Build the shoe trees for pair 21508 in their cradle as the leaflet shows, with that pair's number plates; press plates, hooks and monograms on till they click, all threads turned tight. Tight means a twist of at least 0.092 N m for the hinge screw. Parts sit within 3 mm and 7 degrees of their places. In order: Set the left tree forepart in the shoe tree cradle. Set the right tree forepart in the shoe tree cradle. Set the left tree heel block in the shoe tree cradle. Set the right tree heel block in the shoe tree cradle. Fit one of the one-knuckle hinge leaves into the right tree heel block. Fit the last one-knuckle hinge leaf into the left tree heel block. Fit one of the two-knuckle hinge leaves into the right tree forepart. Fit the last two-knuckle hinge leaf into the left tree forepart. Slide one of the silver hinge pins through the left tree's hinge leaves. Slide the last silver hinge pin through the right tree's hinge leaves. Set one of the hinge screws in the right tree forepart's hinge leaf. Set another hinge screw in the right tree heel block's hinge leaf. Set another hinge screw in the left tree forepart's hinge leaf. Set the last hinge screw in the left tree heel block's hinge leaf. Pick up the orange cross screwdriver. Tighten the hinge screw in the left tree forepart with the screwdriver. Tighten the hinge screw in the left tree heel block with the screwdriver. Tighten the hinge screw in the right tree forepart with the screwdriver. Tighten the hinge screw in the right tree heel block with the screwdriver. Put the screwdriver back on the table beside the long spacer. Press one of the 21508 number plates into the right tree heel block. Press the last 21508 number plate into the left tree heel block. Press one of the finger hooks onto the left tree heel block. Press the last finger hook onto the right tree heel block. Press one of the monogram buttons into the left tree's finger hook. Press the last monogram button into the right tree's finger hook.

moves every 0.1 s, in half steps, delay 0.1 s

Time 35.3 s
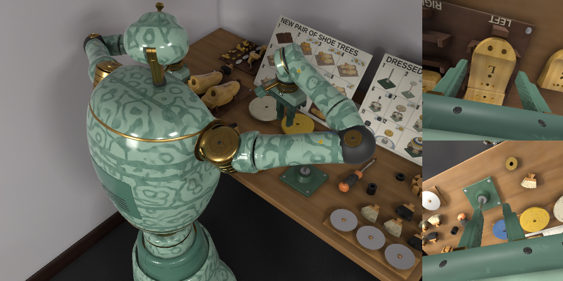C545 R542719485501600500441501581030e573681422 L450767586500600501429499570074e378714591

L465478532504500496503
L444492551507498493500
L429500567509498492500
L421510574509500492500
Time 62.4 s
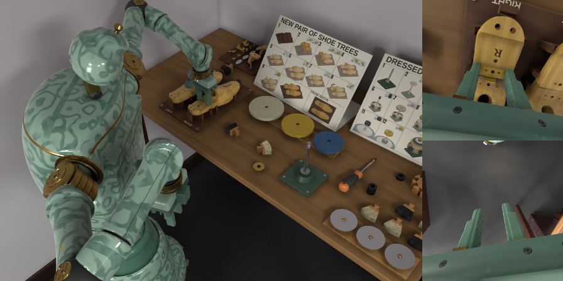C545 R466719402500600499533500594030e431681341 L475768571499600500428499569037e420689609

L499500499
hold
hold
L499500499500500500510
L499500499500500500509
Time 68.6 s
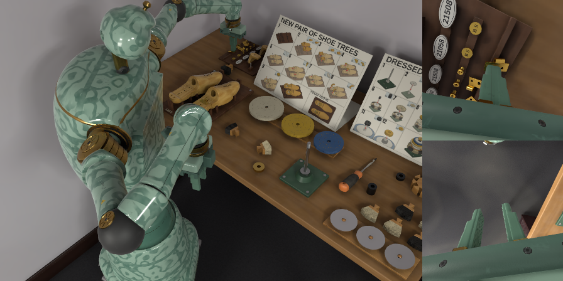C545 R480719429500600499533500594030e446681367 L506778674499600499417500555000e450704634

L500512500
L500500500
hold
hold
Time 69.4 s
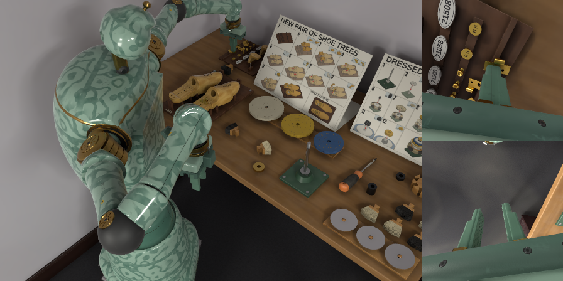C545 R480719429500600499533500594030e446681367 L506779674499600500417500555000e450704634

L500502500
L503502497
L506502495
L507502493
L506502492
L505496493
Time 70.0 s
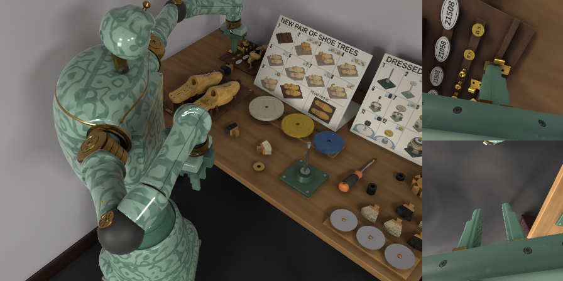C545 R480719429500600499533500594030e446681367 L507779674499600500417500555000e450704634

L503488497500500500528
L497476500
L493470501499500499540
L490468501499500499523
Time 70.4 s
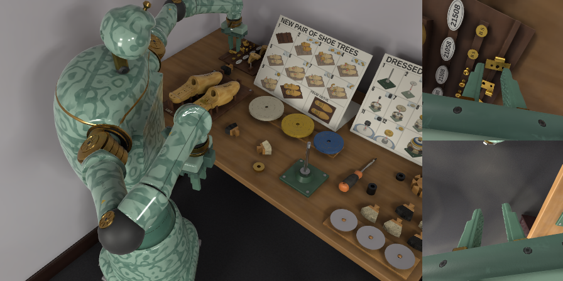C545 R480719429500600499533501594030e446681367 L507776673499600500417499556039e450703634

L490474501500500500500
L494484500
hold
hold
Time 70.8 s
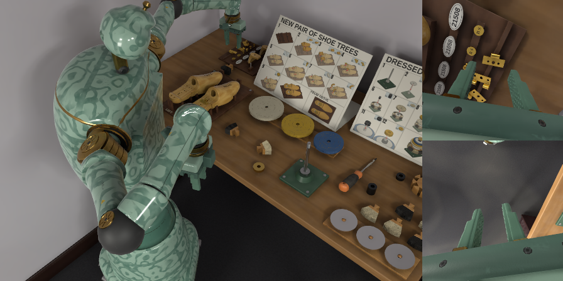C545 R480719429500600499533501594030e446681367 L506771673499600500417500556050e447701635

hold
L497516500500500500493
L496534501500498500500
L496540501
L497534500
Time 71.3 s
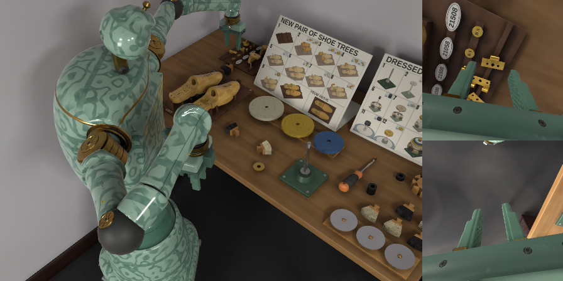C545 R480719429500600499533500594030e446681367 L505775673499600499417500555050e448702635

L499520499
hold
L500500500
L500500500501500499484
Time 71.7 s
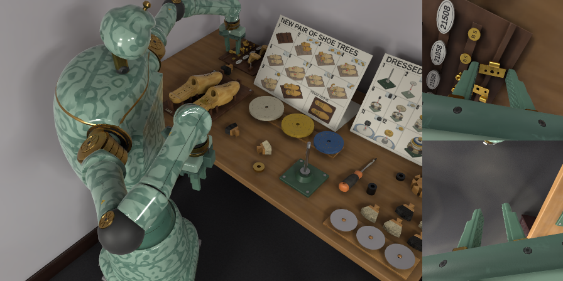C545 R480719429500600499533500594030e446681367 L505779673499600499416500555043e449703635

hold
hold
hold
L499480501
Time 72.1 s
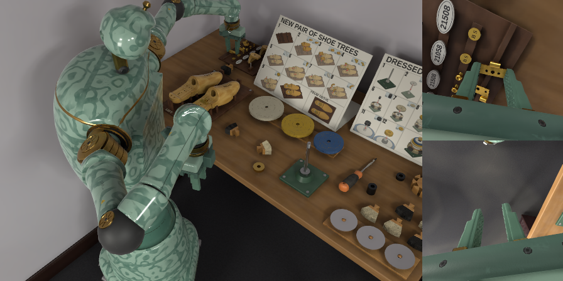C545 R480719429500600499533500594030e446681367 L505780673500600500416500555037e448703635

L499464501
L499470499
L499488499
L500498500
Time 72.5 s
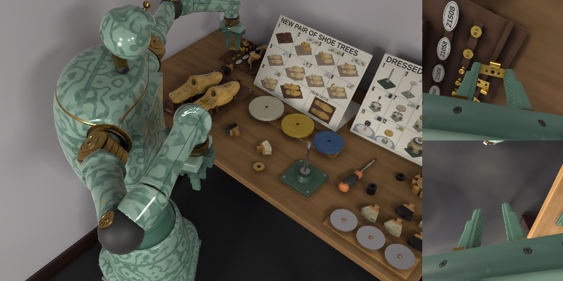C545 R480719429500600499533500594030e446681367 L505775673500600500416500555037e447701635

hold
hold
B497494500
B493485500
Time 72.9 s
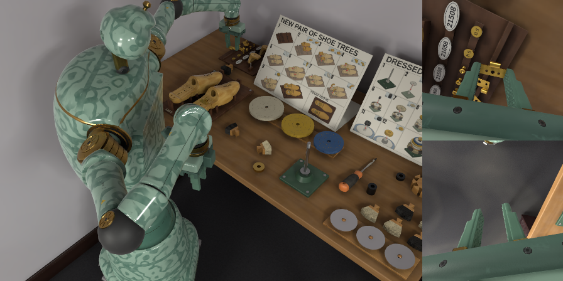C545 R480719429500600499533501594030e446681367 L505775673500600500416500555037e447701635

B488475500
B484467500
B481461501
B480458501
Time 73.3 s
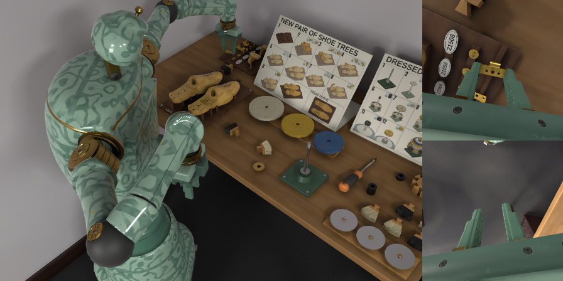C545 R474719420500600499533501594030e440681359 L500775664500600500416500555037e441701626

B480458501
B482462500
B485468500
B489477500
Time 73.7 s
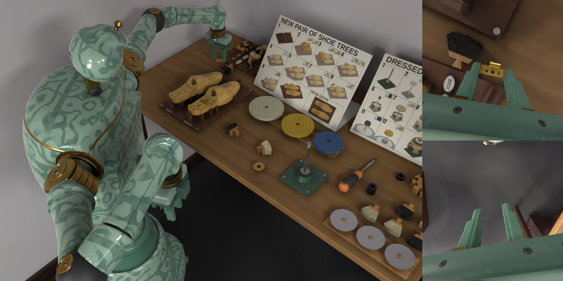C545 R464719404500600500533500595030e430681343 L489774648500600500416500555037e431701610

B494488500
hold
hold
hold
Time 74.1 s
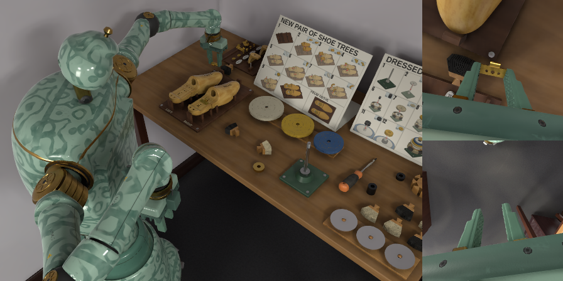C545 R460719398500600500533500595030e427681337 L485774642500600500416500555037e427701604

hold
hold
hold
L495482491500516500500
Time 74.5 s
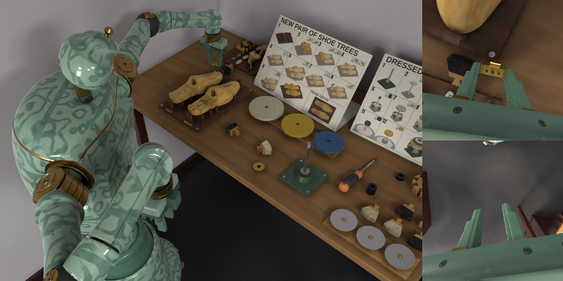C545 R461719398500600499533500595030e427681337 L485774642500600500416500555037e427701604

L488464481500534500500
L482454471500550500500
L479454465500562500500
L478458461500568500500
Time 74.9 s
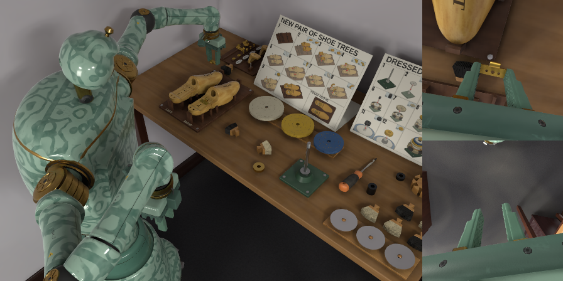C545 R461719398500600499533501595030e427681337 L483769639500600501430500571037e422697605

L476464459499570501500
L475470458499572501500
L476474459497572500500
L475480461499570499500e459488497
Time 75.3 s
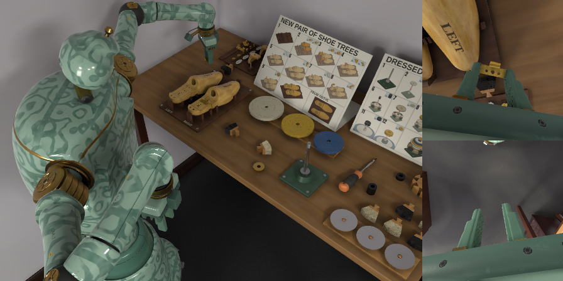C545 R461719398500600499533501595030e427681337 L479761631500600501474499596037e413690605

L475484461500570500500
L476488459500570500500
L476490459499570501500
L475492461499570501500
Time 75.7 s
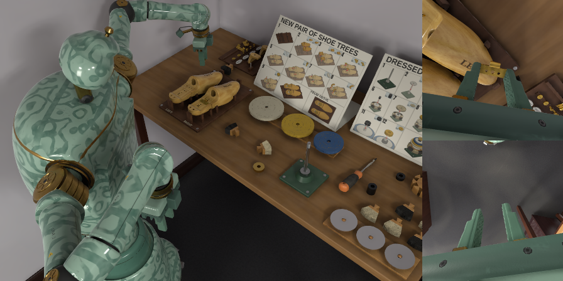C545 R461719398500600499533501595030e427681337 L474758622501600500525500597037e405688604

L475492461500570500500
L475496461500570500500e469504496
L476498459500570500500e472508496
L476498459500570500500e473504494
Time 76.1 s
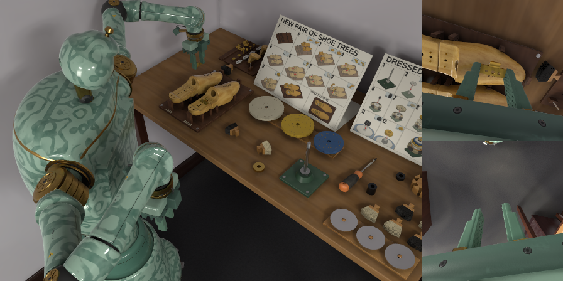C545 R461719398500600499533501595030e427681337 L468757614500600500569500572037e399687603

L475498461500570500500e473504494
L475500461500570500500e476506495
L475500461500570500500e476508495
L475500461501570501500e476510495
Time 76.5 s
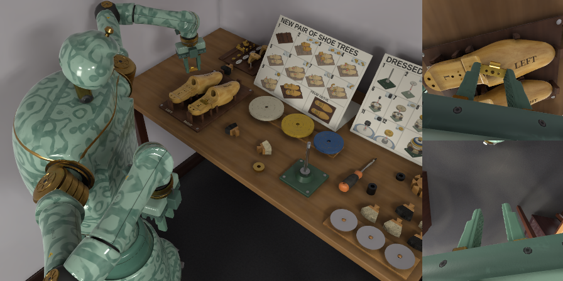C545 R461719398500600499533500595030e427681337 L463756605500600500596500528037e393688602

L476500459500570500500e478510493
L476504459499570501500e476512495
L476508459499570501500
L476518462500568500500
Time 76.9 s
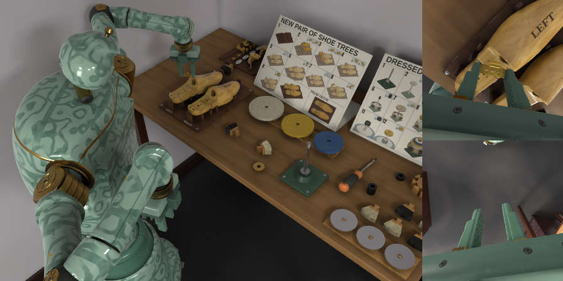C545 R461719398500600499533501595030e427681337 L458757597500600500597500477037e388690601

L478528466500562500500
L482530471500550500500e489520497
L488524478500536500500
L493514490500520500500
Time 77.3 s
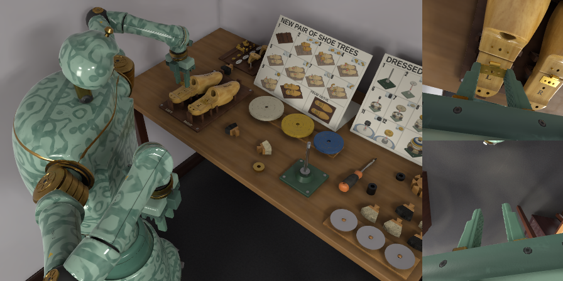C545 R461719398500600499533500595030e427681337 L454762589500600500577500437037e384693600

hold
hold
hold
L500500500
L503504503
